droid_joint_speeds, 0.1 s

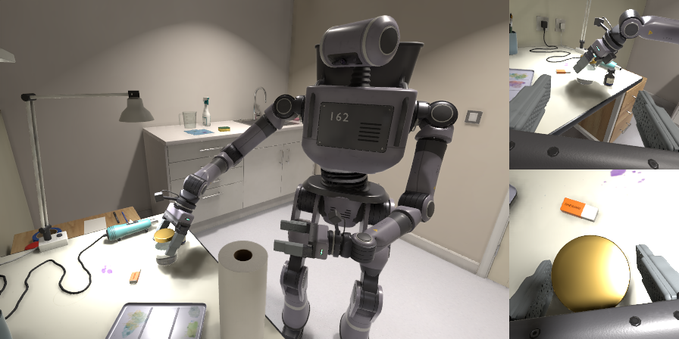R joints 14 45 -15 83 -154 58 40, 515 -500 61, 52 -26 -81, -47 -88 -2, 92. L joints 25 -4 -35 64 -77 51 -93, 460 -136 159, 12 -99 -1, -99 -12 0, 94. Torso joints 389. Camera 1073 12 566, -88 -34 -33, -37 93 3

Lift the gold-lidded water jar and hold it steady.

[0.00, 0.01, 0.01, -0.01, 0.01, -0.01, -0.01, 0.45, 0.00, 0.00, 0.00, 0.00, 0.00, 0.00, 0.00, 0.00, 0.000]
